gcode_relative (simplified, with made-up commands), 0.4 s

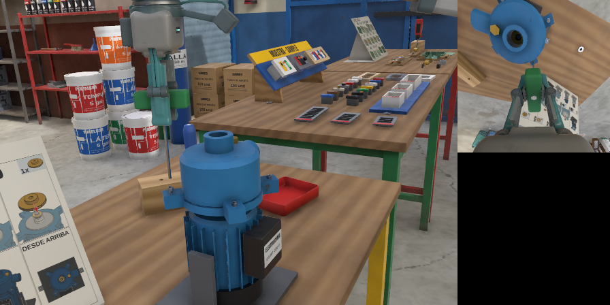R 872 221 321, 2 2 -100, -38 93 1, 20. Base. Camera 490 680 451, 50 -81 -31, -86 -51 -5

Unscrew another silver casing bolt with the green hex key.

G91 G1 X1.0 Y1.9 Z2.5 A-0.1 B0.0 C-50.7 S11.0
